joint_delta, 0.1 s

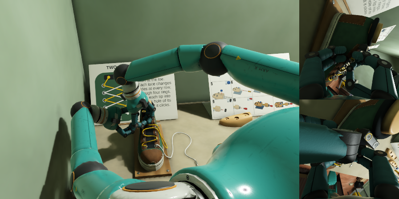R joints 117 12 -117 42 117 -83 118, 588 -41 126, 6 -34 -94, 31 -89 34, 0, tips 0 -8 130, 12 5 131, -12 2 131. L joints 68 15 -6 49 78 -81 113, 626 -14 118, 6 -86 -50, 9 -49 86, 12, tips 0 15 130, 12 -14 131, -12 -14 130. Torso joints 471. Base. Camera -125 320 613, 79 -42 -44, -49 -87 -5

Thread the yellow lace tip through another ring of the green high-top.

Rt500502499i500498499m500497498 L508500498489501494490501t500501499i500500500m500501500 B500500500
